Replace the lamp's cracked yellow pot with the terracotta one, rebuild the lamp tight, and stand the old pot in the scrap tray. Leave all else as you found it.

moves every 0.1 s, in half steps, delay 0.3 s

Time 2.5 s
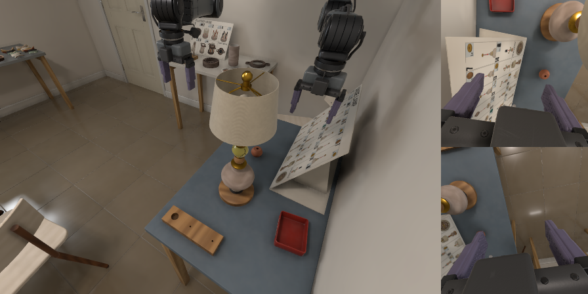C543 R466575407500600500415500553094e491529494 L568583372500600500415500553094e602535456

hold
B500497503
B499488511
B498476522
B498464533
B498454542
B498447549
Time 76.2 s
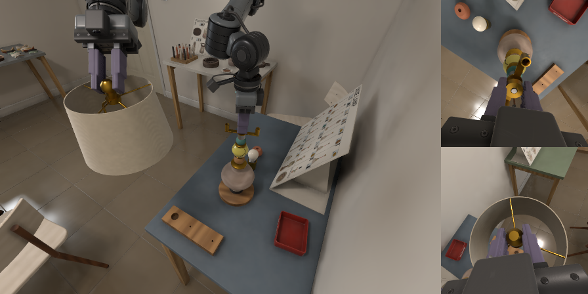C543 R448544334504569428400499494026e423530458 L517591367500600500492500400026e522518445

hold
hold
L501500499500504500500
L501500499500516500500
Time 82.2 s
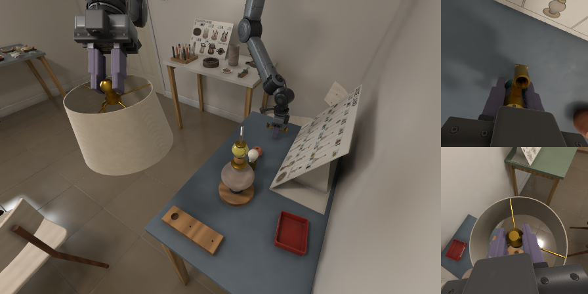C543 R448544334504569428400499494026e423530458 L574666451500600501462501408030e535558513

L501512496499502501500
L503524492
L504524493
L503518497
hold
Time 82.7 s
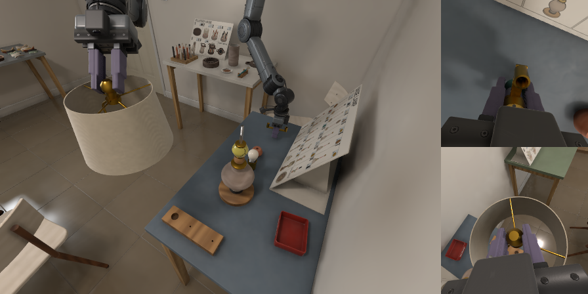C543 R448544334504569428400499494026e423530458 L574669450499600500461500408030e537558511

hold
hold
L500500500500500500540
L500500500500502500540
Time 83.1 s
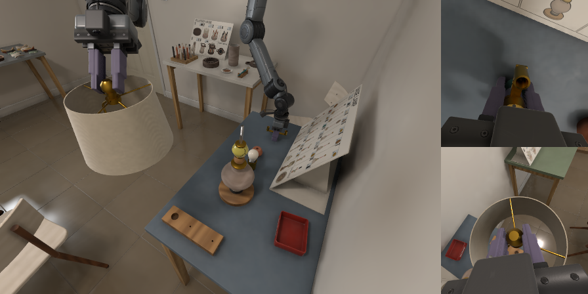C543 R448544334504569428400499494026e423530458 L574671450499600500461500408030e538558509

L500500500500502500540
L500500500500500500540
L500500500500500500540
L499500499500500500531
hold
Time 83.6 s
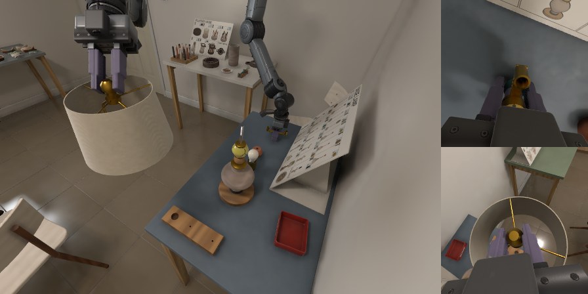C543 R448544334504569428400499494026e423530458 L574671450499600500460500408048e538558509

hold
L500496500
L500472500
L500446500
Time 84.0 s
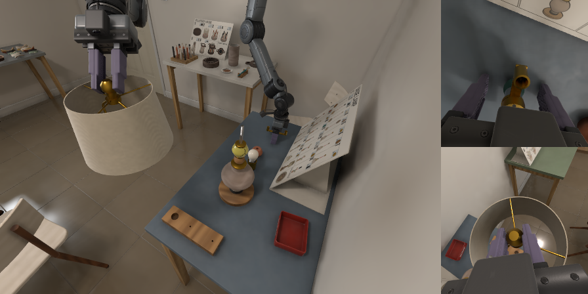C543 R448544334504569428400499494026e423530458 L574671450499600500460500408079e538558509

L499428496500504497500
L496418490497510494500e501496558
L482418470493520490500e520498558
L465424450490530484500
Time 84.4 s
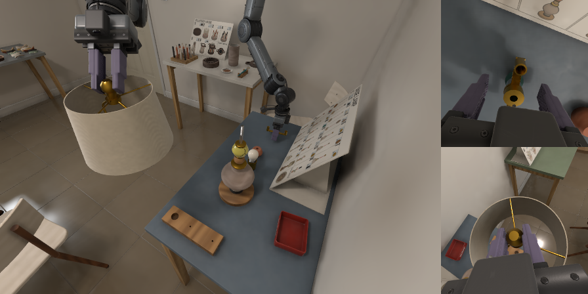C543 R448544334504569428400499494026e423530458 L574661450500600500459500409079e535558515

L453434431489536483500
L446444424488538481500
L445450420486540483500
L442452420483542486500
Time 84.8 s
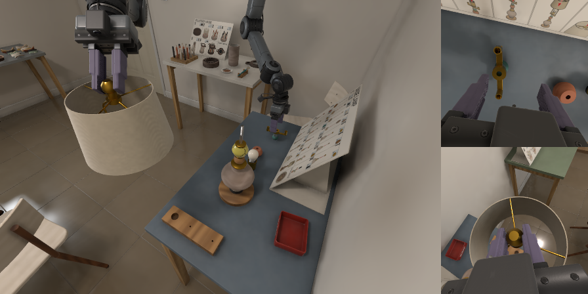C543 R448544334503569428400499494026e423530458 L567644440510599492441500419079e541558525

L440452416480542486500
L439452417480542486500
L440452418480542488500
L440452418478542491500
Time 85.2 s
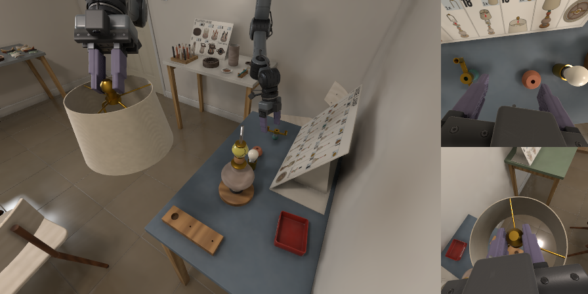C543 R448544334503569428400499494026e423530458 L555633422518595476419500441079e551559521

L438450418476544493500
L438446418476544493500
L438446418476542495500
L436446420476542498500
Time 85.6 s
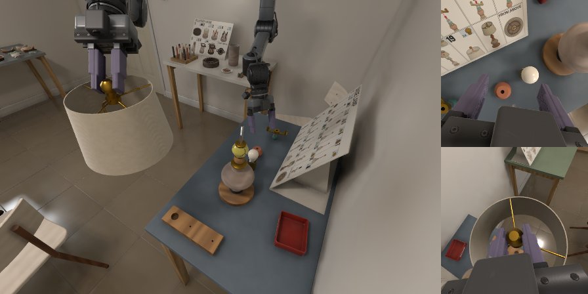C543 R448544334503569428400499494026e423530458 L541622404514588455404500471079e555559513

L436446423476542501500
L439446425477540502500
L447456437480532503500
L461468454484524504500
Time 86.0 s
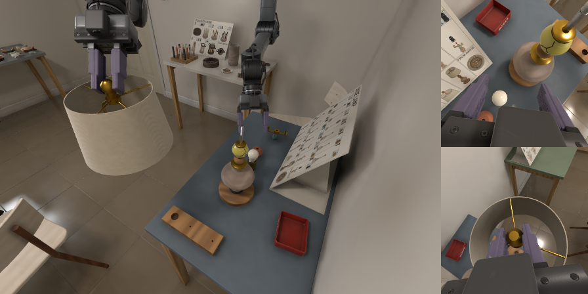C543 R448544334503569428400499494026e423530458 L527610386498578438400500503079e554559506

L479482476491514503500
hold
hold
hold
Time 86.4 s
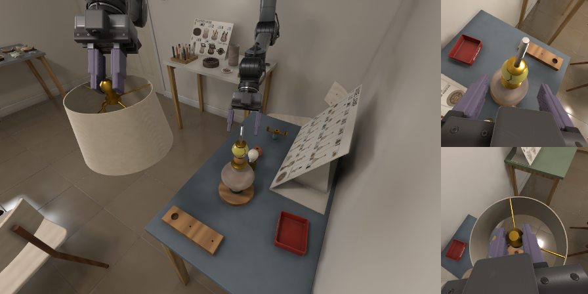C543 R448544334504569428400499494026e423530458 L518603376485571431402500522079e553558500

hold
hold
L503502500
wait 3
L497514486
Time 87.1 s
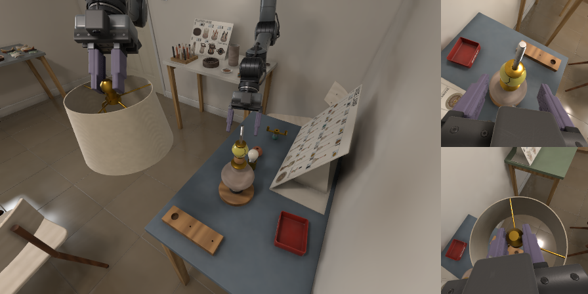C543 R448544334504569428400499494026e423530458 L519603376485571431402500522079e553558500

L496528470
L494532462
L492534463
L491534467
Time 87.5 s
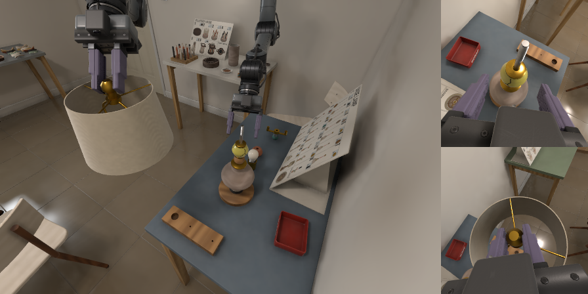C543 R448544334503569428400499494026e423530458 L518606373485571431402500522079e552558497

L493528473
L496516484
hold
hold
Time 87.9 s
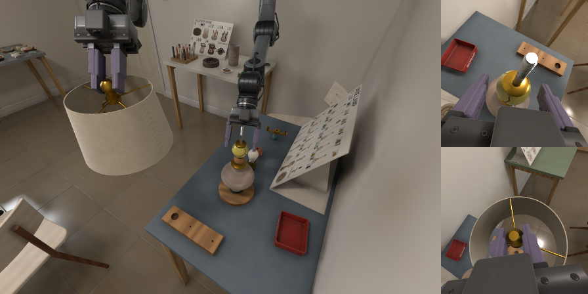C543 R448544334503569428400499494026e423530458 L517614365485571431402500522079e549556489

hold
L501500499500498500467
hold
hold
hold
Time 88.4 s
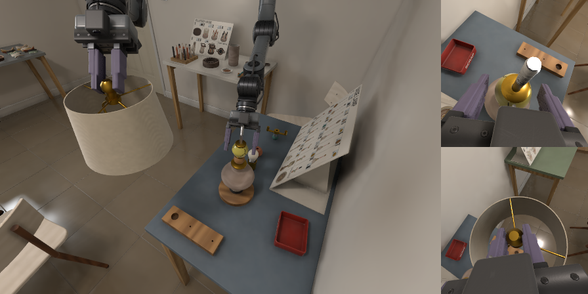C543 R448544334504569428400499494026e423530458 L517614365485571431402500521079e549556488

hold
hold
L500494500
L500472500500500500492
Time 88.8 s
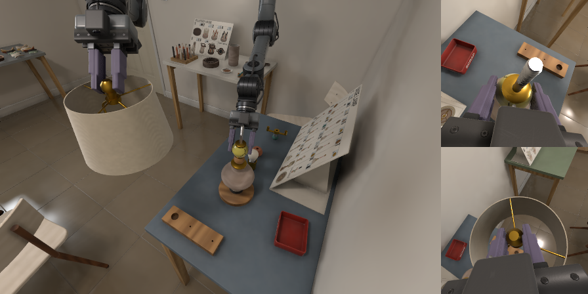C543 R448544334504569428400499494026e423530458 L517614365485570431402500521053e549556488

L501444499
L501424499
L499414499
L499410499
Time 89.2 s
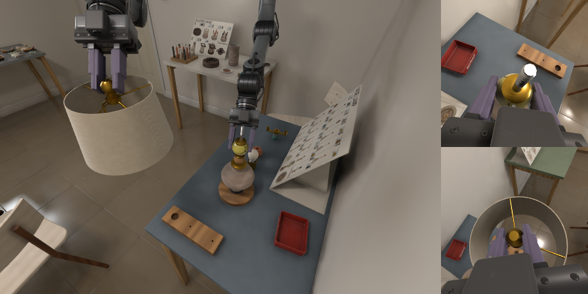C543 R448544334504569428400499494026e423530458 L517608365485571431402500521053e549556489

L500412500
L500426503
L498444510500502500500
L495480532
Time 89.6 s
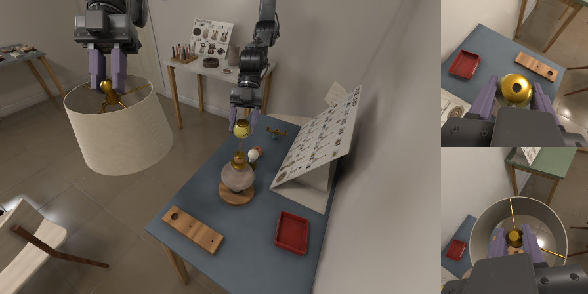C543 R448544334504569428400499494026e423530458 L517587365485571431402500521053e550556490

L492516552500504500500
L491552562500504500500
L489574563500506500500
L491586562500506500500
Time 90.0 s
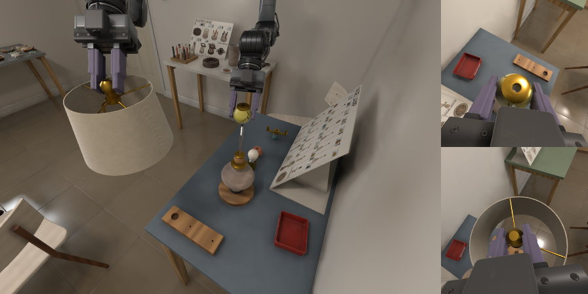C543 R448544334504569428400499494026e423530458 L516584371484571431403500523053e551557495

L493590556500506500500
L494592551500506500500
L491596548500506500500
L492596547500506500500
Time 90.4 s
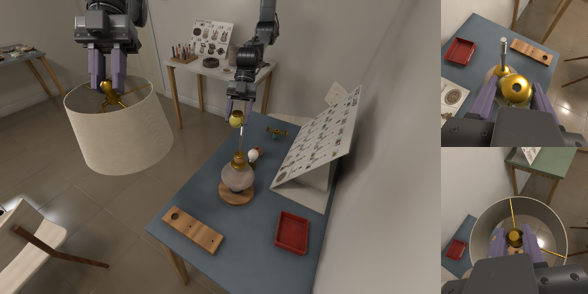C543 R448544334504569428400499494026e423530458 L514602385481571432404500527053e555559507

L495594547500508500500
L495594547500508500500
L495594547
L495594549501504501500
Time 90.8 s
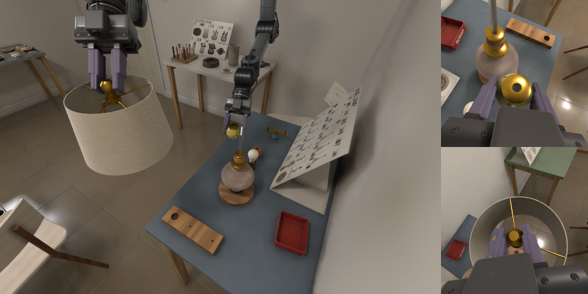C543 R448544334503569428400499494026e423530458 L512623395478571433405500532053e556559513

L495592552
L496592548500502500500
L495592541
L498578524
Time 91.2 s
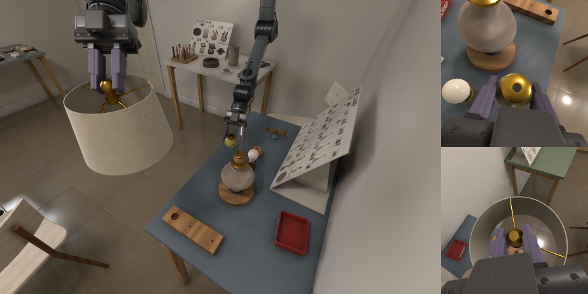C543 R448544334504569428400499494026e423530458 L511645406475571434406500535053e554559515

L500560508
L500532500
hold
L500500500
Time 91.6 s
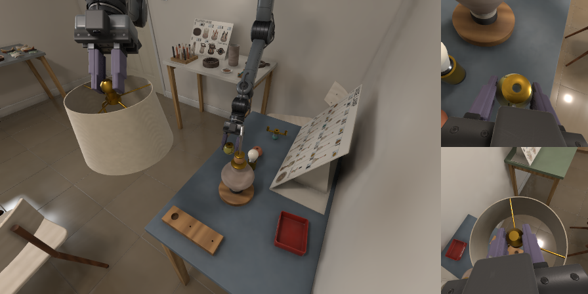C543 R448544334503569428400499494026e423530458 L511662412475571434406500535053e549559508

hold
hold
hold
hold
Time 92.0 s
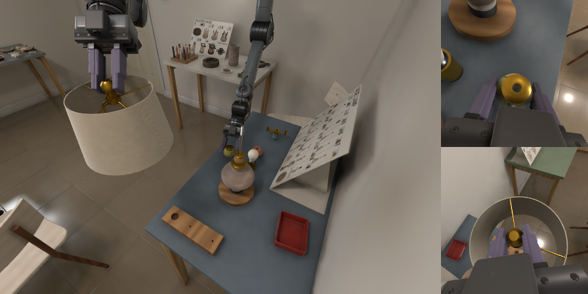C543 R448544334504569428400499494026e423530458 L511663412475571434406500535053e548559506

L500512500499502499500
L500526500
L500524497499500499500
L500518497
L500510500
hold
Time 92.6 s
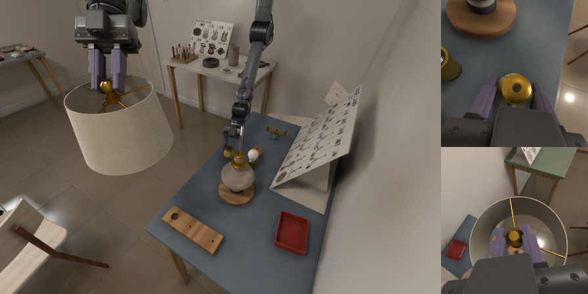C543 R448544334503569428400499494026e423530458 L511667412475570434407501536053e546558502

hold
L501502501501500499527
hold
L501502501500500500500
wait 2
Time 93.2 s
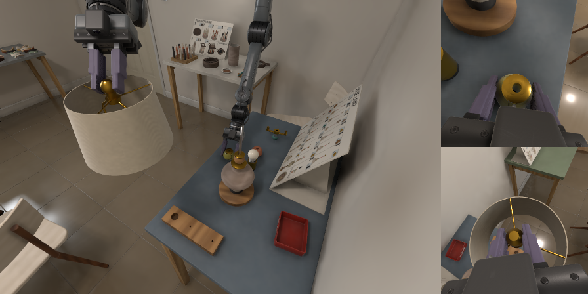C543 R448544334504569428400499494026e423530458 L511669412475571434407501536053e545558500

hold
hold
L499500499
L501488507
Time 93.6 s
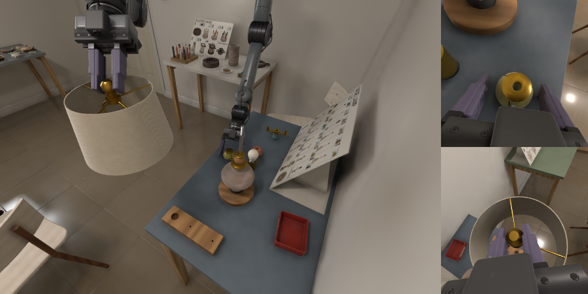C543 R448544334504569428400499494026e423530458 L511669412475571434407501536080e545558500

L508466523
L519450537500498500500
L530442543500494500500
L549448539500484500500
L577464537499472499500
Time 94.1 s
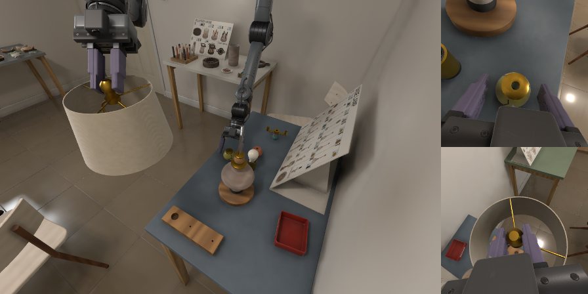C543 R448544334504569428400499494026e423530458 L512664416475571434407501536080e551559512

L600482531499468499500
L609498526497470500500
L599510516499474501500
L573520512500482503500
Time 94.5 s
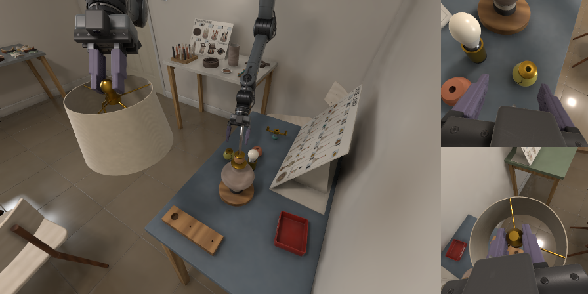C543 R448544334504569428400499494026e423530458 L528654425488571431402502518080e557557529

L544520508500492503500
L520510503
L504502499500498500500
hold
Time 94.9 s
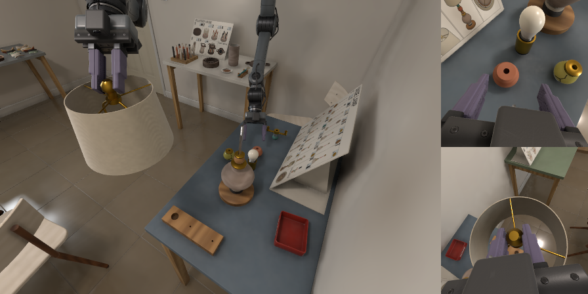C543 R448544334504569428400499494026e423530458 L544657428497571429400500505080e559556532

hold
hold
L502512484
L499526470
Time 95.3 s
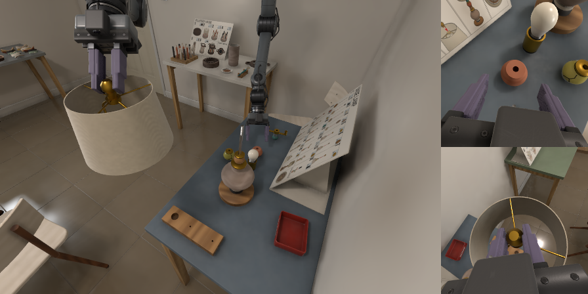C543 R448544334503569428400499494026e423530458 L545658428497571429400500504080e559556531

L499532462
L498536463
L499534467501500499500
L498526472
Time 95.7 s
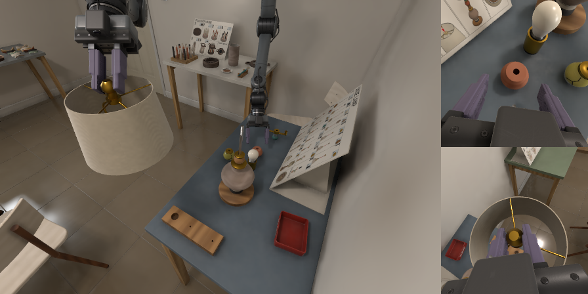C543 R448544334503569428400499494026e423530458 L545662424497570429400500504080e558558523

L499516484
hold
hold
hold
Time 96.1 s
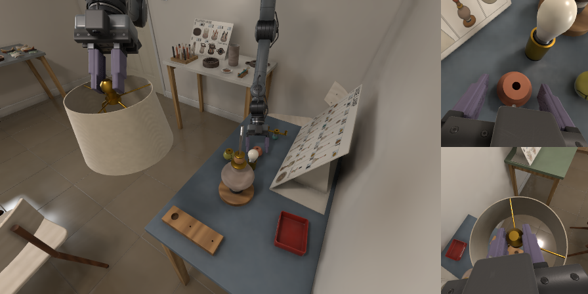C543 R448544334503569428400499494026e423530458 L545668417497571429400500504080e555559512

L500498497500500500467
hold
L500500500
hold
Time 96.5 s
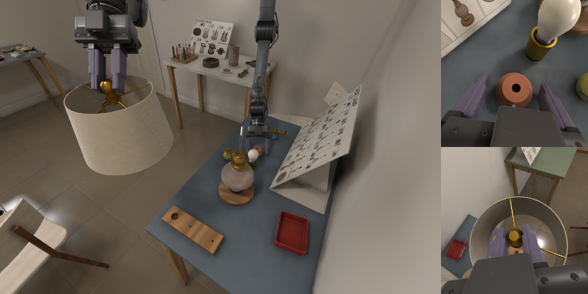C543 R448544334504569428400499494026e423530458 L545668417497571429400500504080e555559512

hold
hold
L500498500
L500476500
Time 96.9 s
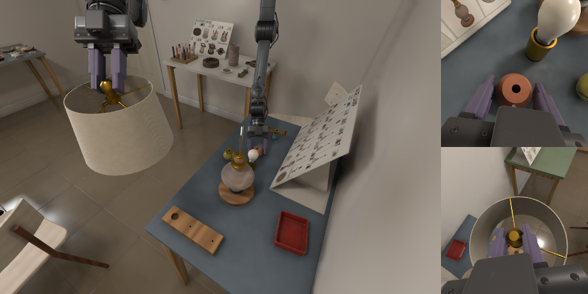C543 R448544334504569428400499494026e423530458 L545668417497571430400500504053e555559512

L500448497500500500493
L499424496500502500500
L490408490
L483402486499504501500
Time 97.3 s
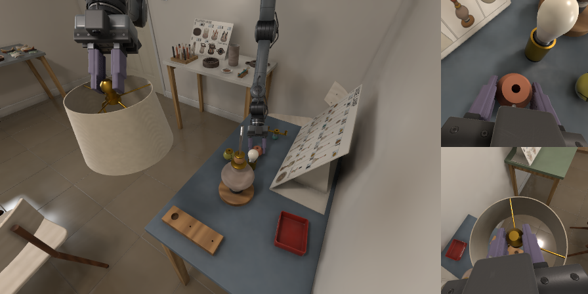C543 R448544334504569428400499494026e423530458 L545663417497571430400500504053e557559518

L476404481499506501500
L473404481499508499504
L471404484499508499500
L471406481500506500500e515494510
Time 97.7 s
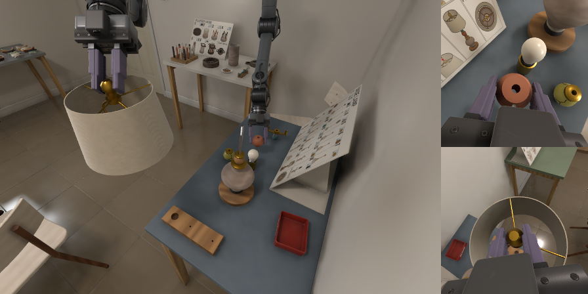C543 R448544334504569428400499494026e423530458 L543645415495571430400500507052e561557529

L472408474499506501500e513498499
L472412457499506501500
L473420449500506500500
L470424437
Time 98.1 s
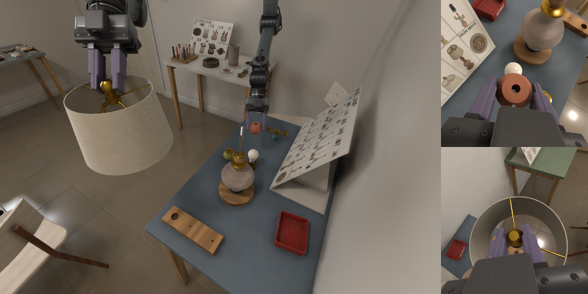C543 R448544334504569428400499494026e423530458 L536624412492571430401500512053e564555532

L470430432500504500500
L470436426500504500500
L470442423499504501500
L469446422499504501500
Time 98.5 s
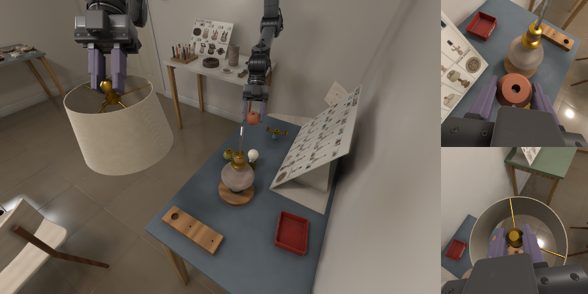C543 R448544334503569428400499494026e423530458 L530606400489571430401500516053e562558522

L469446422500504500500
L470448420500504500500
L472450422500504500500
L476458435
